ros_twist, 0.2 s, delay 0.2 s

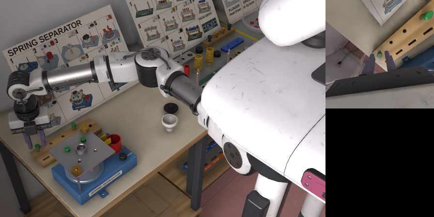R 829 230 51, -1 0 -100, -49 -87 0, 29. Base. Camera -70 582 989, 53 -53 -67, -70 -71 0

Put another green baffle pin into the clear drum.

twist: {linear: {x: 0.000, y: 0.000, z: -0.003}, angular: {x: 0.00, y: 0.00, z: 0.00}}
gripper: {position: 0.024}
cmd_vel: {linear: {x: 0.000, y: 0.000}, angular: {z: 0.00}}
